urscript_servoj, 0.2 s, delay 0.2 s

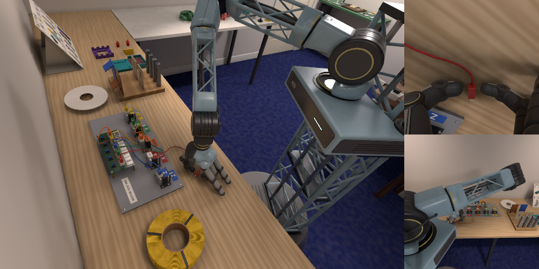R joints 39 81 51 128 74 -53 126, 489 89 3, -3 2 -100, -82 57 4, 30, tips 0 -27 157, 30 122 159, 0 26 160, -30 125 157. Torso joints 664. Base. Camera 601 589 762, -14 -68 -72, -99 7 12
servoj([0.6735, 1.4052, 0.8979, 2.2358, 1.2930, -0.9244, 2.1949])
rq_move(205)
set_thumb([0.000, -0.027, 0.157])
set_index([0.030, 0.122, 0.159])
set_middle([0.000, 0.026, 0.160])
set_ring([-0.030, 0.125, 0.157])
set_torso([0.664])
set_base([0.000, 0.000, 0.0000])

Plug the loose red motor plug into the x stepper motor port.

servoj([0.6719, 1.4104, 0.8950, 2.2345, 1.2950, -0.9215, 2.1926])
rq_move(220)
set_thumb([0.000, -0.024, 0.158])
set_index([0.030, 0.124, 0.157])
set_middle([0.000, 0.019, 0.160])
set_ring([-0.030, 0.124, 0.157])
set_base([0.000, 0.000, 0.0003])
